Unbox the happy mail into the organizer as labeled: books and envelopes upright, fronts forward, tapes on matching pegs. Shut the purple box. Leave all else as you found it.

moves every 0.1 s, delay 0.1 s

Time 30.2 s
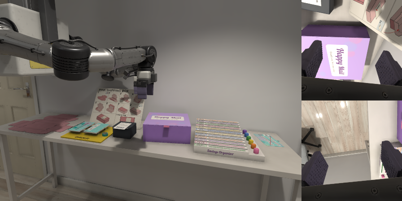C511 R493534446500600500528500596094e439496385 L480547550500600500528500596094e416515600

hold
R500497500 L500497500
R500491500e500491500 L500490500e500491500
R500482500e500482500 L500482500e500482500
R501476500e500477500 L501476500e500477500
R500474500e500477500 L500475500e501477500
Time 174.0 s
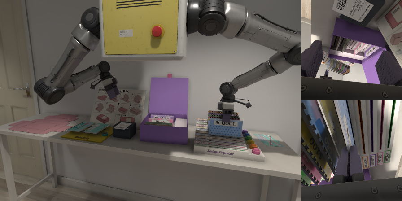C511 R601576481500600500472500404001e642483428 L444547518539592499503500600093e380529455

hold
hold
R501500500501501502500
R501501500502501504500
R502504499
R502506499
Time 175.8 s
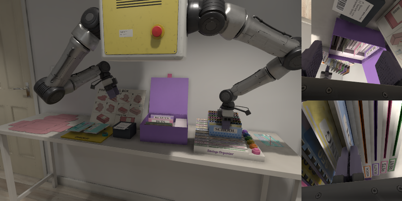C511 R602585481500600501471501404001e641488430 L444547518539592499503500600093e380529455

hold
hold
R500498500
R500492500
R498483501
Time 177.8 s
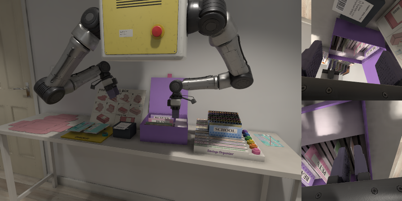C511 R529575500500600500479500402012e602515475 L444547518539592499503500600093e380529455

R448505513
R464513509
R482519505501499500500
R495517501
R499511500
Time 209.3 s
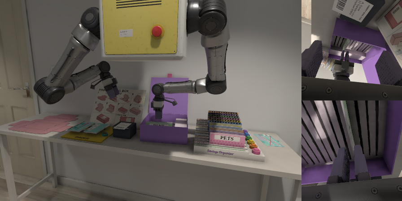C511 R511582515500600500480500402012e584522481 L444547518539592499503500600093e380529455

R500501500
hold
hold
hold
R500507500
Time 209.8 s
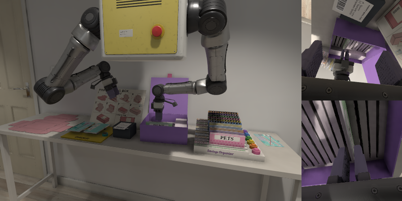C511 R511583515500600500480500402012e584522481 L444547518539592499503500600093e380529455

R500514500
R500519500
R500518500
R500513500
R500506500
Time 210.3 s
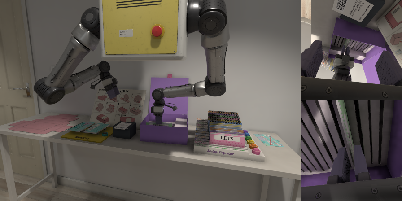C511 R511591515500600500480500402012e582525480 L444547518539592499503500600093e380529455

hold
hold
hold
R500500500500500500488
hold
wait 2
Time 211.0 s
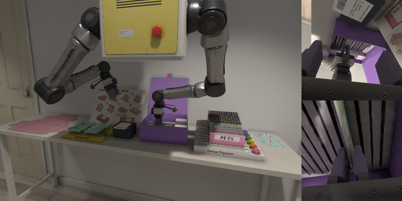C511 R511591515500600500480500402006e582525479 L444547518539592499503500600093e380529455

hold
hold
R500496500
R500489500
R500477500
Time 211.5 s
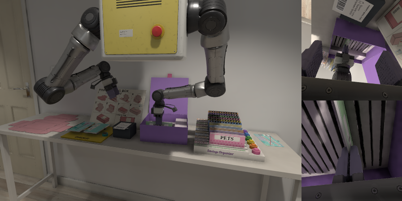C511 R511589515500600500481500402001e582524480 L444547518539592499503500600093e380529455

R500464500
R501454499
R502448497e513482512
R509452489
R520465476500501500500
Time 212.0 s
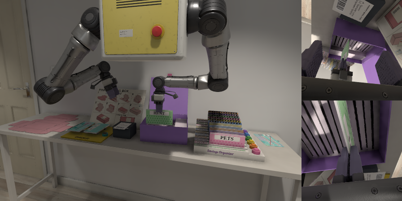C511 R513565513500600500480500402001e589517484 L444547518539592499503500600093e380529455

R529482464
R534496458
R535505456499501500500
R536508455499502500500
R536508456
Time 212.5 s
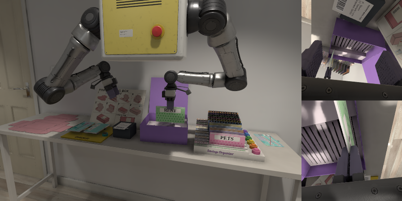C511 R530562492500600500478500402001e609515468 L444547518539592499503500600093e380529455

R537507458500501500500
R539507460500501500500
R542508462500502499500
R545508466
R547508471500502500500
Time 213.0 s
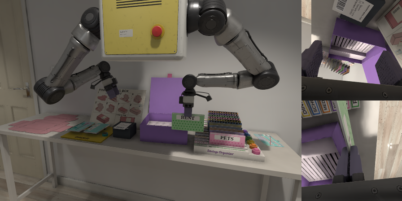C511 R552566471500600501476501403001e628507444 L444547518539592499503500600093e380529455

R550508476e530463457
R552508480499501500500
R553508483499502500500
R553509485500502500500
R551511486
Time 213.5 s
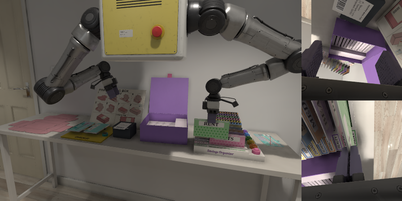C511 R580571460500600500472500404001e641487421 L444547518539592499503500600093e380529455

R545515488500501500500
R532519492
R515519497500501499500
R504514499
R500508500
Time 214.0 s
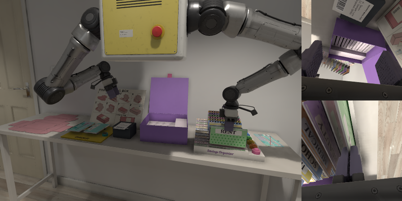C511 R594580456500600500471500404001e643482415 L444547518539592499503500600093e380529455

R500503500
hold
hold
R501501500501500503500
R501502499502500505500
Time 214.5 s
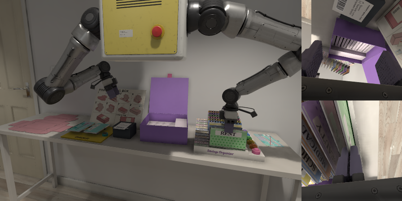C511 R594581456499600501471500404001e643482415 L444547518539592499503500600093e380529455

R502504499
R502506499
R501506500
R501505499499500498500
R499510500499500497500
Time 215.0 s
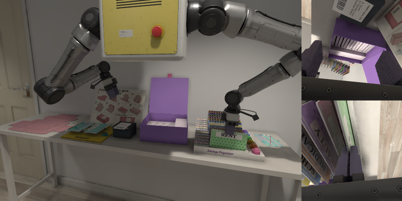C511 R595583456497600501471500404001e642483415 L444547518539592499503500600093e380529455

R498516501499500497500
R498516500
R499513500500500499500
R500507500
hold
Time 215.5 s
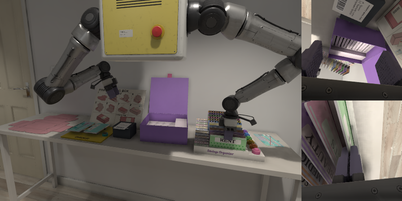C511 R594590456500600500471500404001e641488418 L444547518539592499503500600093e380529455

R500500500
hold
R500500500500500500511 L501500501500500500460
L505497505501500501460
L512493511503501502460
L522487522505501503500e507501538
L531482530507501505500e509497556
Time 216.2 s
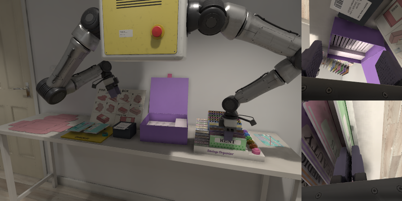C511 R594590456500600501471500404012e641488418 L448545521537593501504497600090e382530464

L536479535508501506460e513492566
R500498500 L538478536508502506463e518489567
R500492500 L538478537508502506500e521484567
R501483500 L538477537508501506500e525482563
R502468501 L538477537508501505500e528478560
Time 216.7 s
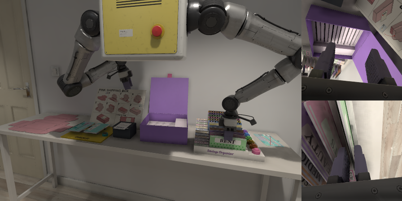C511 R594588456500600501471500404012e641486417 L467534540526596514508484598045e393523500

R506456501 L539477536508501505500e529474556
R515451503500499500500 L538477537509501506500e535476549
R525452504500498499500 L538477537509502506500e537474544
R534456504499498499500 L539478537508502506500e540475539
R539460506499498500500 L538478537508501506500
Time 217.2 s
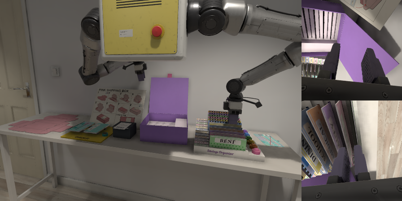C511 R602564457501600501473501404012e644467406 L488522560516595528513470594040e412509526

R541462507500497500500 L538480537508501505500
R542462506500497499500 L536485537508501505500
R541462506500498499500 L525497532506501504500
R541462506500498499500 L514509524
R541462506500497499500 L505512515
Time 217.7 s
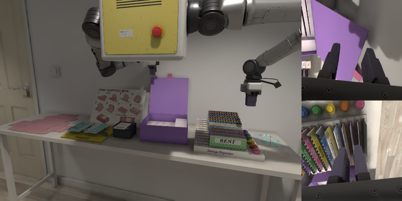C511 R624543461502600500477501403012e642452394 L505515579507592539518460590040e430502535

R542462507500497499500e494489485 L502508507
R542463507500497499500e495494488 L501504502
R541463506500498499500 L500502500
R541462506499498499500
R541462506499497499500
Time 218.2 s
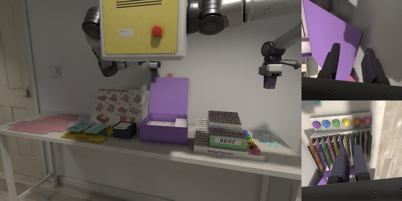C511 R647523464503600500482500402012e639447388 L506518582508592539518460590040e431502535

R540463507500497499500
R537466506500498499500
R529474505500498499500
R519483503
R511490501
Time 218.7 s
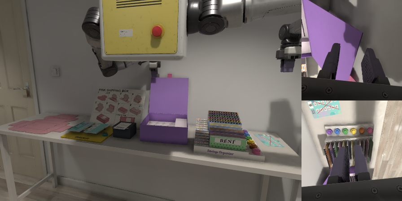C511 R665505467504600500486500401012e640448390 L506518582508592540518460590040e431502535

R506495501
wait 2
R500500500
hold
R500500500500500500540 L500501501
R500500500500500500540 L500507503
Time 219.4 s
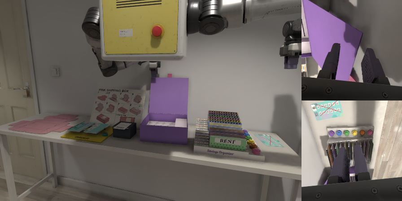C511 R668503467505600500486500401012e640448390 L506518582508592539518460590040e431502535

R500500500500500500540 L501514506
R500500500500500500540 L502518507
R500500500500500500540 L502517507
R500500500500500500540 L501512505
R500500500500500500540 L500506502
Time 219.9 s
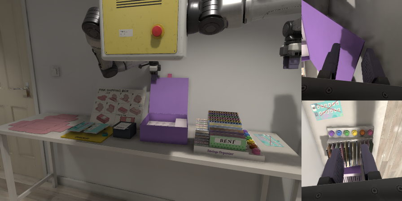C511 R668503467505600500486500401041e640448390 L507526585508592539518460590040e431504534

R500500500500500500540 L499502494
R500500500500500500540 L497499484501500500500
L493494469502500500500
L491491457503500500500
L490494450506500499500
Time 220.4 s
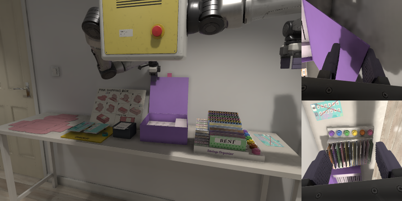C511 R668503467505600500486500401086e640448390 L505525576508591542518458589040e426508531

L490498447510500498500
L489503446512500498500
L490508447512500498500
L490513448512500497500
L490517449512500497500
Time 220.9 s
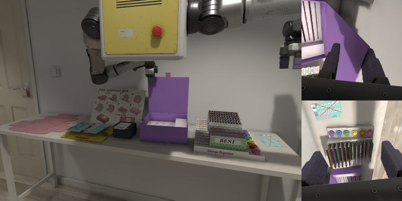C511 R668503467505600500486500401094e640448390 L499526548511580558516440579040e416517521

L490521451512500498500
L491525453512500498500
L492530455509500498500
L492535458505500499500
L492540463
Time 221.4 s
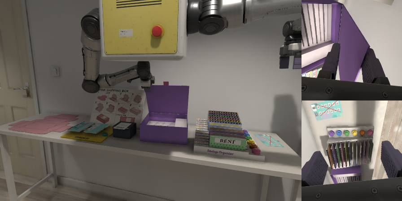C511 R668503467505600500486500401094e640448390 L494539522515567573513425565040e410528507

L493545467498500501500e490513477
L494549473497500501500e492510480
L496550480497500501500e493509481
L497548484497500501500e495507483
L498543488497500500500e497506487
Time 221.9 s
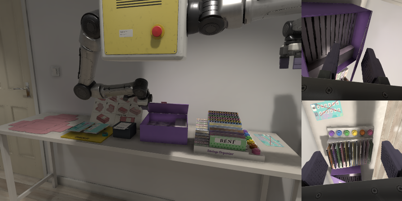C511 R668503467505600500486500401094e640448390 L491564507514569571514427567040e406533495

L499535492
L499527494498500500500
L498520492
L498514490
L498509490
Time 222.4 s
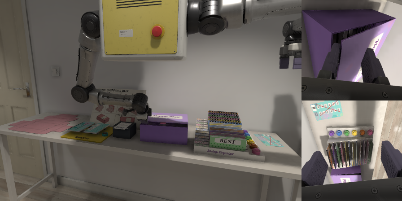C511 R668503467505600500486500401094e640448390 L490580502514571569513429570040e406536490

L499505493
L499502497
hold
hold
L498500492500500500540
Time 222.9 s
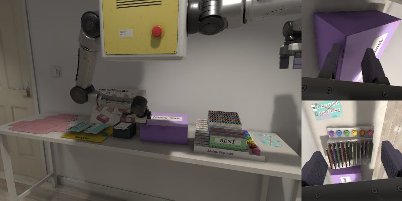C511 R668503467505600500486500401094e640448390 L490582500514571569513429570040e406536489

L497498483500500500540
L495489473500500500540
L494477469500500500540e497503489
L495463475500500500540e499501495
L497455486500500500539e499502492
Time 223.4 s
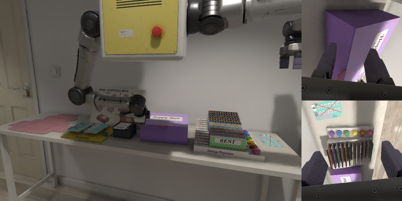C511 R668503467505600500486500401094e640448390 L487575488514571569514430570059e404538484

L499460494e498504486
L499472496e498505482
L500485498e498504485
L500495500501500500500e498503489
Le499502494
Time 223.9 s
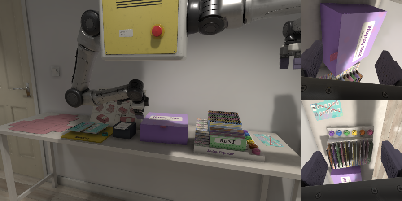C511 R668503467505600500486500401094e640448390 L487560485514571569513430570094e403540477

hold
hold
hold
hold
hold
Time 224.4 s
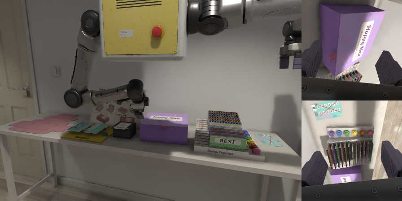C511 R668503467505600500486500401094e640448390 L487560485514571569514429569094e403540476

hold
hold
hold
hold
hold
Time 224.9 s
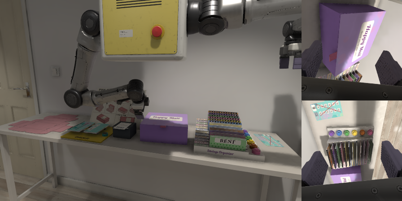C511 R668503467505600500486500401094e640448390 L487560485514571569514429569094e403540476

done
